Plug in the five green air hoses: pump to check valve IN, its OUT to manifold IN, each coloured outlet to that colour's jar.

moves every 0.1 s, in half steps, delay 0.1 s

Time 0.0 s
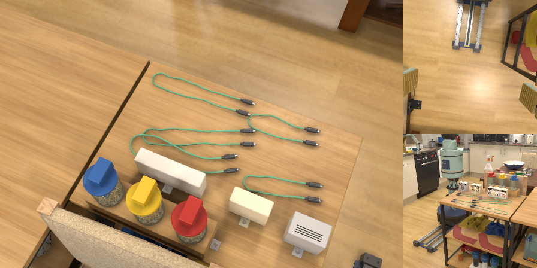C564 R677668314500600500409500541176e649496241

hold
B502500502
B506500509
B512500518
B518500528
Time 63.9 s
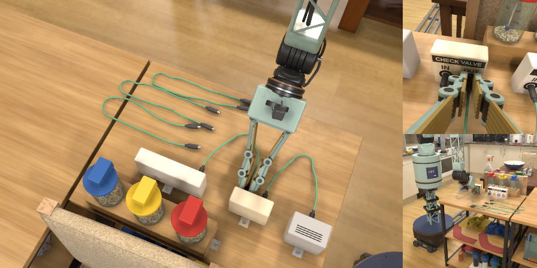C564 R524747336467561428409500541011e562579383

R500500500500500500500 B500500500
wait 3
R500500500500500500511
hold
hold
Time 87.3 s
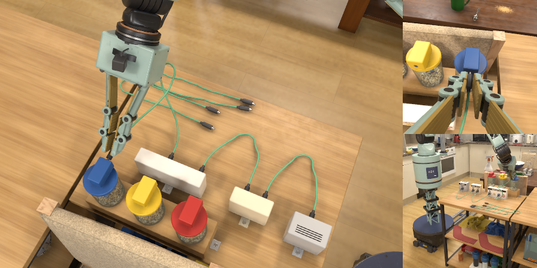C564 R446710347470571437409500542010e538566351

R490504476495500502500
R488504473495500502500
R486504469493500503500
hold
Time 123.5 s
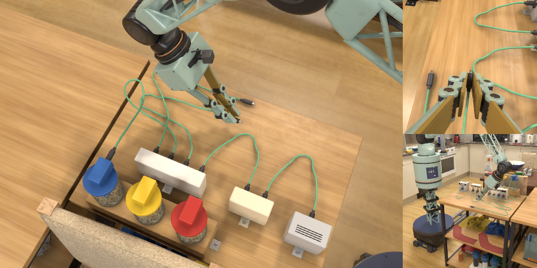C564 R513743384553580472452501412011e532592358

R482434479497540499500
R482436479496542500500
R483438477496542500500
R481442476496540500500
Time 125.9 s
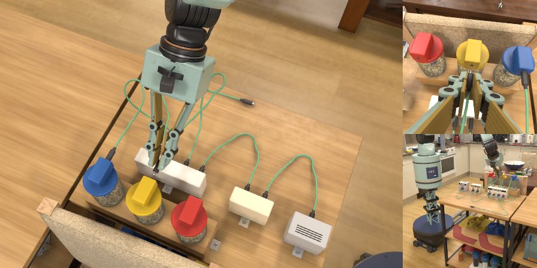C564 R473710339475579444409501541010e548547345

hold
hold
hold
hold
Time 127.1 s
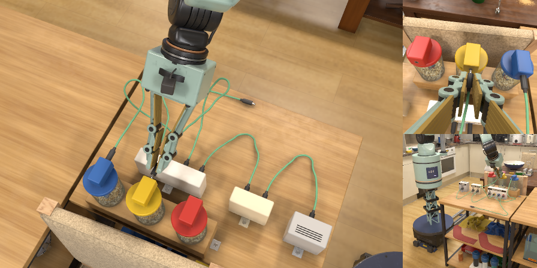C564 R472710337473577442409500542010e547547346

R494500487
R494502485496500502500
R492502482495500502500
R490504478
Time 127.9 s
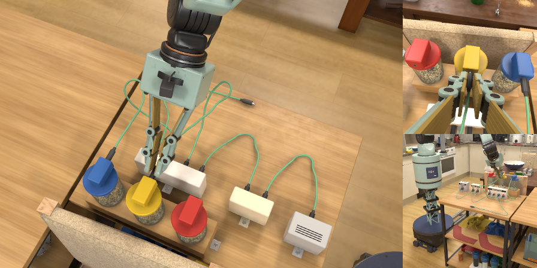C564 R471711336472576442409499542011e547548345

hold
R494500485496500502500
R498498495498500501500
R502498499500500500500
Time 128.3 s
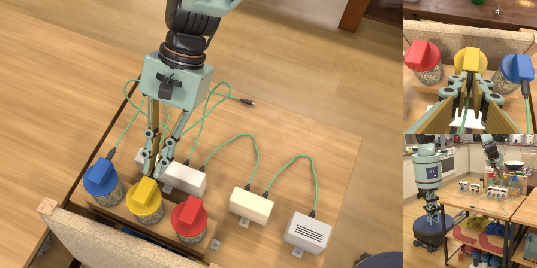C564 R470711335473577442409500542011e546548345

R503498503
hold
hold
R500500500502500499500 B500500500
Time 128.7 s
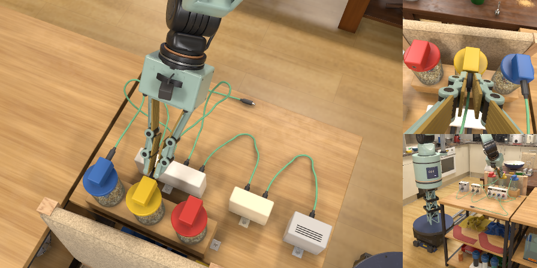C564 R470711335472577442409499542011e547547345

hold
hold
hold
R500500500498500501511
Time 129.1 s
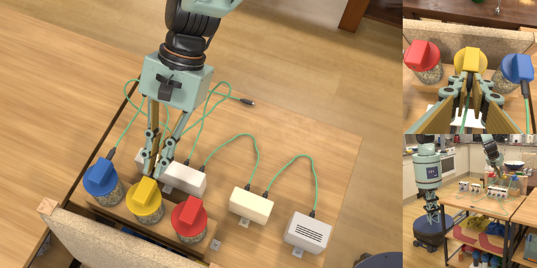C564 R470710335473578443409499542011e547546344

hold
R500500500
hold
hold
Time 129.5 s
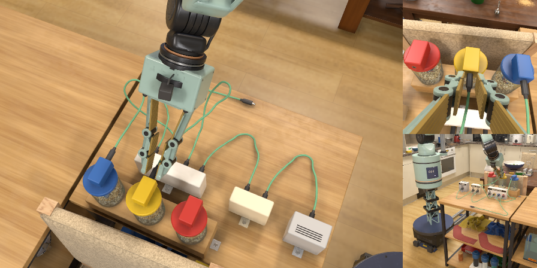C564 R471711334472577443409499542022e547547344

R506486513499498498500
R513466529499498498534
R524450550498494501500
R535448565498486501500
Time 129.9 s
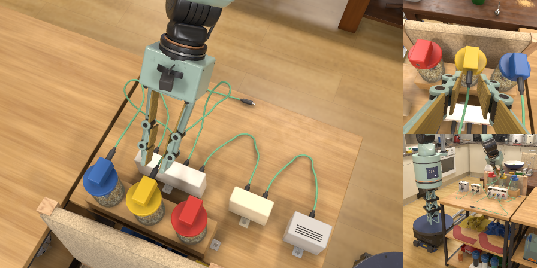C564 R472706339473577442409500541038e548545345

R540462572496474500500
R541480569496464500500
R542496567496460500500
R544500566496460500500
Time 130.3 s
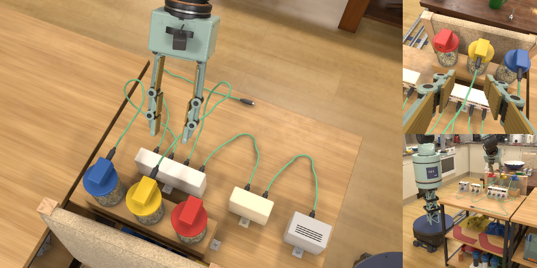C564 R481699353484576437403499523056e554546353

R545498568495460498500
R542500567495458498500
R540500566495458498500
R542498565495458498500
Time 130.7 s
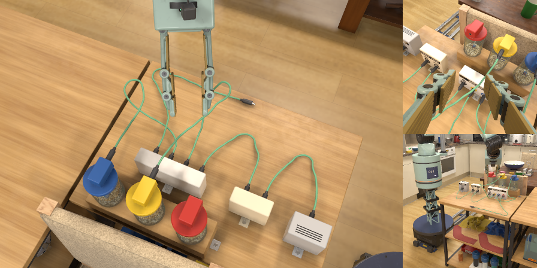C564 R490698367503574433400499494056e553557361

R542498567495460498500
R542500565495460498500
R543500562497458497500
R543500562497458497500
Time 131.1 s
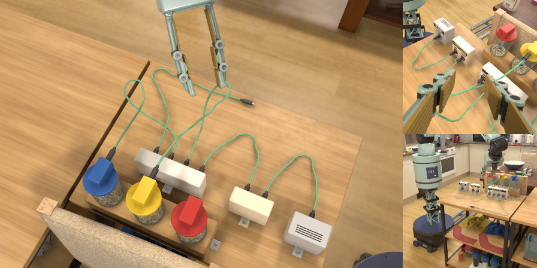C564 R499697381522572434406499467056e550570367

R541498563496458495500
R542498565498458495500
R541500563498456495500
R543498562498456495500
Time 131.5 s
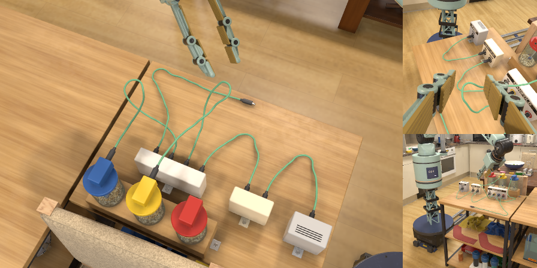C564 R507697394541570441419499442056e548581371

R539514559498458495500
R535530555498458495500
R527560543499460494500
R514590527499464494500
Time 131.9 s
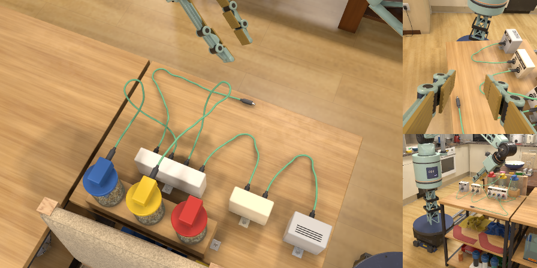C564 R515700407557568454438498421056e544591372

R504612509500470496500
R496618500500478496500
R492614492501482497500
R489612490502486499500
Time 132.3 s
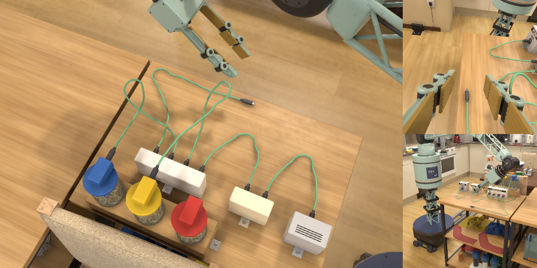C564 R516722409567565464453499412056e538608371

R491592489503488501500
R493570494503492501500
R494540496
hold
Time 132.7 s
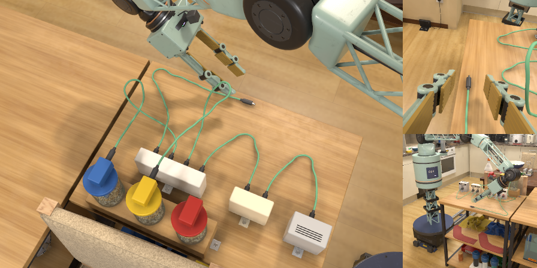C564 R514739407570564468459500409056e533624368

R500502500
R500500500
hold
hold
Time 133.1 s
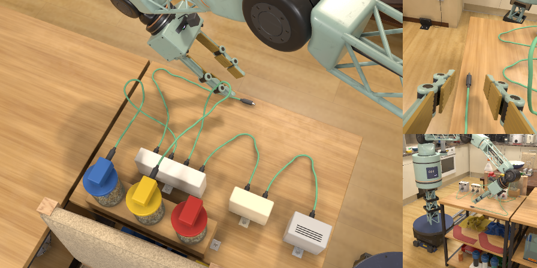C564 R514740407569565469459500409056e533625368

R514520492501496502468
R527542486501494502500
R534552483501494502500
R528548485501494502500
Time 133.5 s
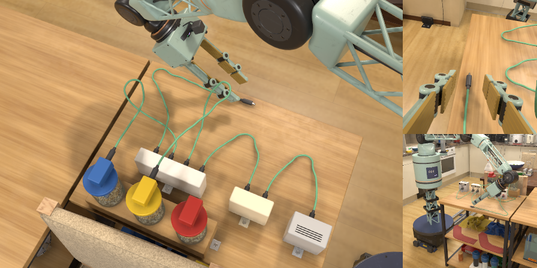C564 R518746405570566471462500408046e533623367

R523534488
R515524494
R510514498
R506510499
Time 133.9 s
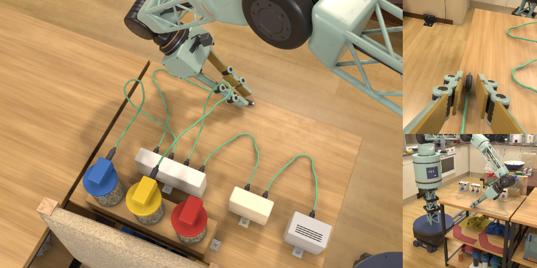C564 R522753403570566473464500407024e533622367

R502506499
R502504499
hold
hold
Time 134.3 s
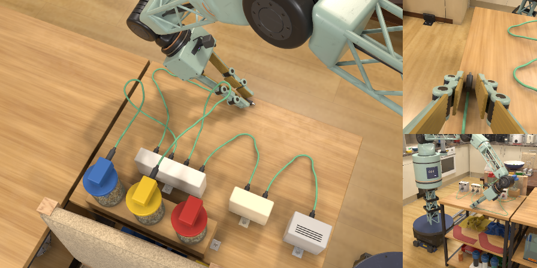C564 R523754403570566473464500407024e533622368

hold
R500500500500500500476
hold
hold
hold
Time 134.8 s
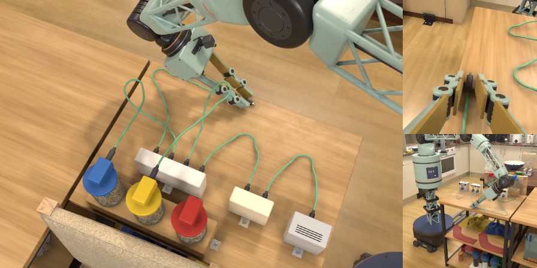C564 R523754403570566473464500407018e533622368

hold
hold
hold
hold
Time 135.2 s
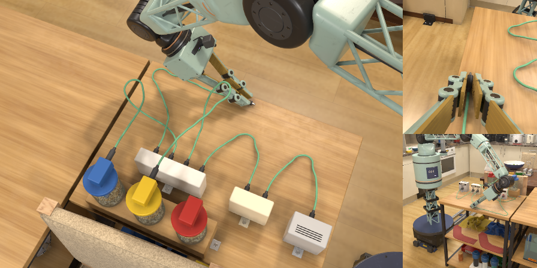C564 R523754403570566473464500407011e533622368

R496472502500504500500
R493442503500508500500
R500418500500520500500
R513412494500532500500
R520408491497540499500
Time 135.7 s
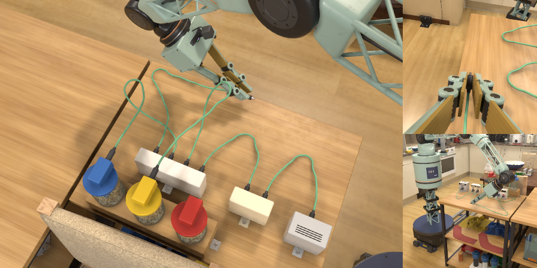C564 R522744403568567469458501409011e535614368

R520406491497542499500
R517412488496542500500
R515418485496540500500
R511428480496540500500
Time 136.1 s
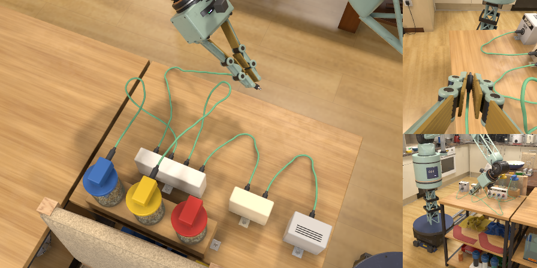C564 R526726401557567452435501424011e545597375

R505436476497542499500
R498446470497542499500
R493454464496540500500
R488464457496540500500
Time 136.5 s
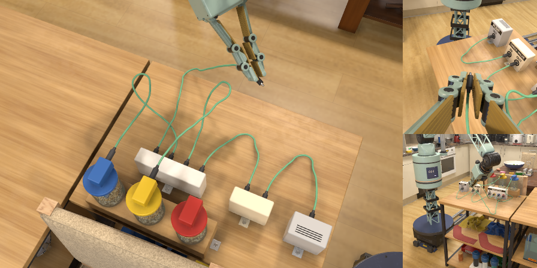C564 R527712396541567438416501445011e554583378

R484470454497540499500
R480476450498540501500
R478480446499540503500
R478482446499542503500
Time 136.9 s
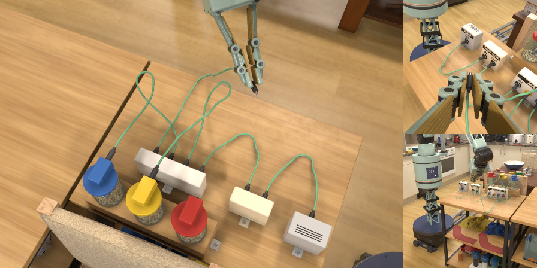C564 R524705386523566429405501470011e561571378

R479480448498542501500
R477480447498540501500
R476484441499540503500
R469490430501540502500
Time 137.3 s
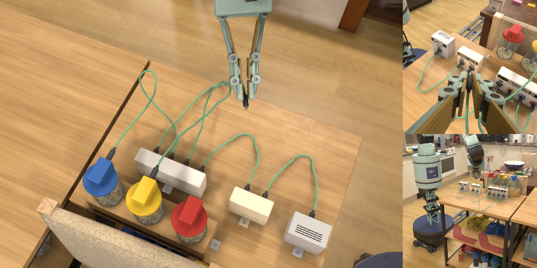C564 R519702375502566425400501498011e567559376

R465496419500540500500
R459508411500534500500
R456518406500528500500
R455528404500522500500
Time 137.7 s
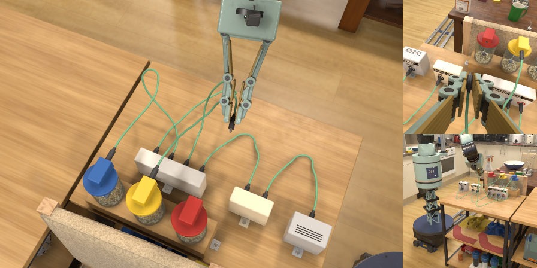C564 R512701358482566427403500524011e569547369

R455534404498518501500
R455536408499514503500
R458532416501512502500
R468520433500508500500
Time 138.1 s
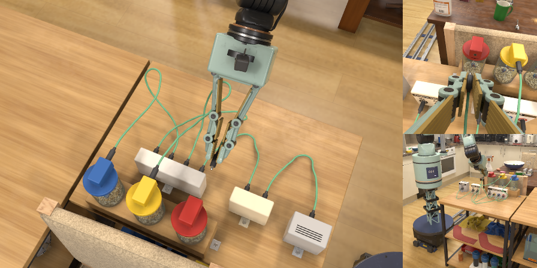C564 R503708339473566430407500537011e562545361

R478512451
R489504474500502500500
R496502491
hold
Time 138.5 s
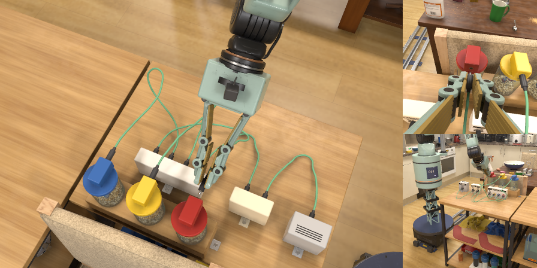C564 R498711328470567432409500540011e557545355

hold
hold
hold
hold
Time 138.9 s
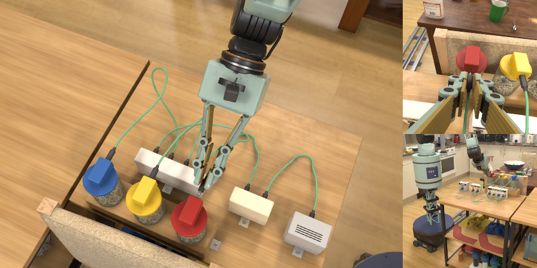C564 R498710328470566432409500541011e557545355

hold
hold
hold
R498500495499502503500
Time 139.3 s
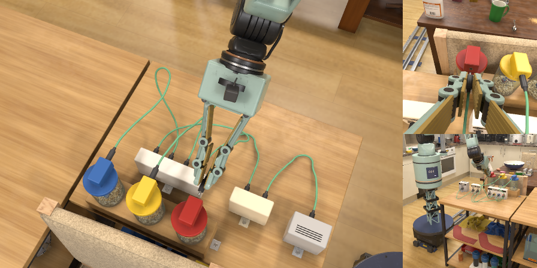C564 R498710328470566432409500541011e557545355

R496500491
R497502493
R498500495
R497500493
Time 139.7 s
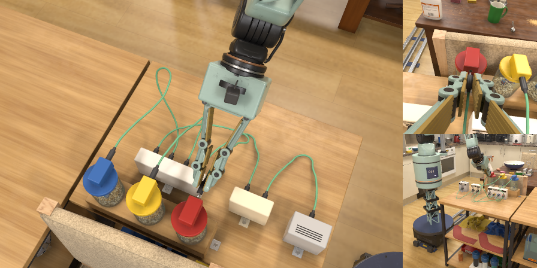C564 R497711327468566432409499541011e556545355

R495500489
R495500489
R494500487498500501500
R493502484496500502500
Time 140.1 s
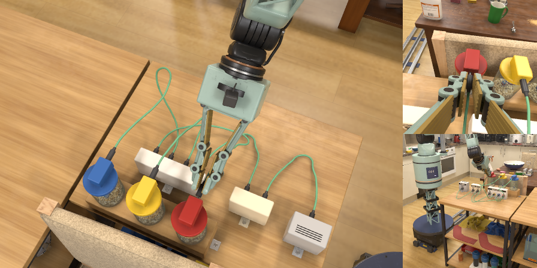C564 R497711325469566432409499541011e556545354

R493504484495500502500
R491504480
R490504476495500502500
R488504473495500502500
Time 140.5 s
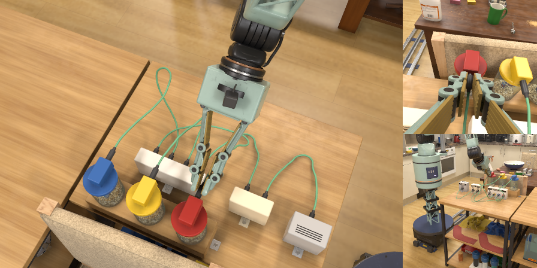C564 R496711325468565431409499542011e555546354

R488504473
hold
R490504478
R494502485496500502500
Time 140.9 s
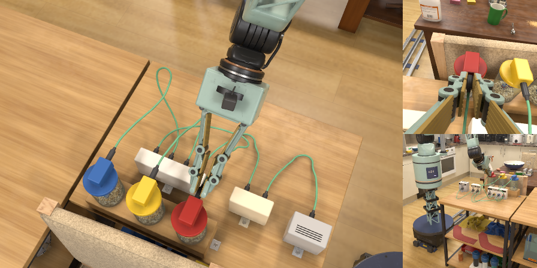C564 R496711323468565431409499542011e555545353

R498500495498500501500
R500500500500500500500
R502500504
hold
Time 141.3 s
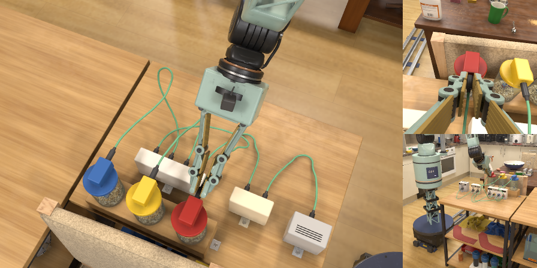C564 R496711323469566432409500541011e555545352

R501500502
hold
hold
R502500504500500500511
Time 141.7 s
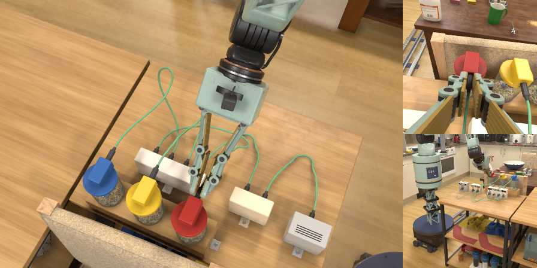C564 R496711323468566431409499542011e555545353

hold
hold
hold
R502490505
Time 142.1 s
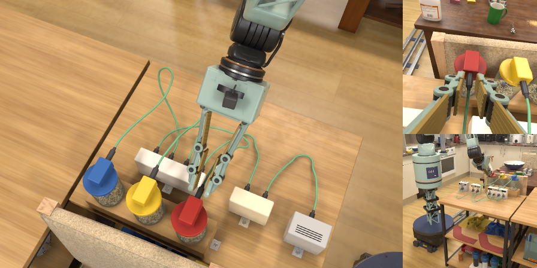C564 R496711324468565431409499542022e555545354

R506476515
R514456531502500499518
R520442546
R527434556
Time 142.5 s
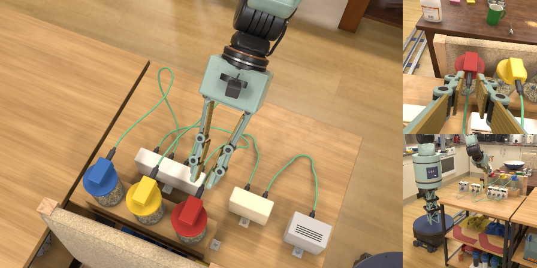C564 R498704329468566432409499542028e559542354

R529432566
R528434564
R527438562
R523450553
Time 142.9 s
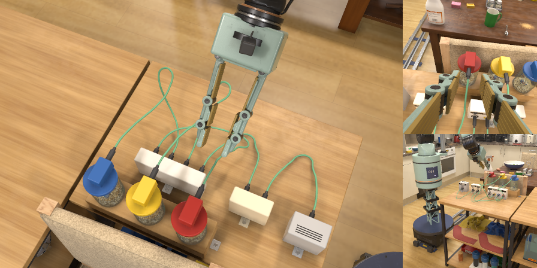C564 R504690342468566433409499542040e570532355

R517462538
R510478524
hold
hold
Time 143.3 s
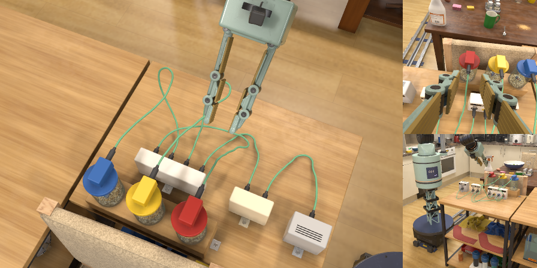C564 R508683349468566432409499542040e577528357

hold
hold
hold
R500500500
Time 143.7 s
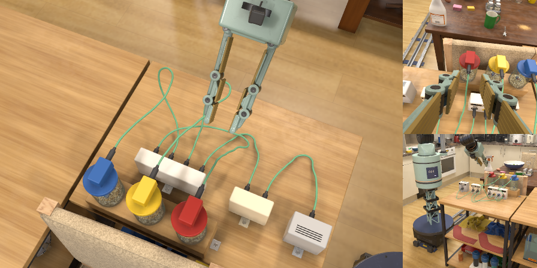C564 R507683349468566432409499542040e577529357

hold
hold
hold
hold
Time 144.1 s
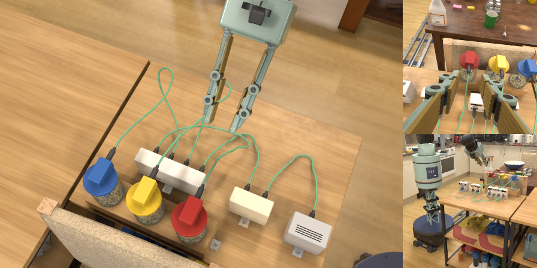C564 R507683349468566432409499542040e577529357

hold
hold
hold
hold
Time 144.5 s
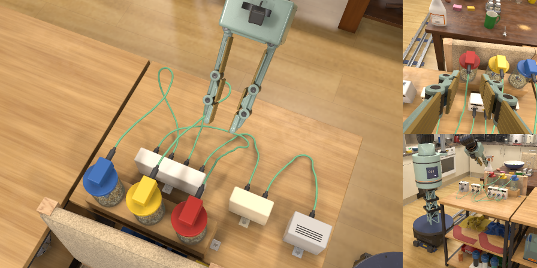C564 R507683349468566432409499542040e577529357

done
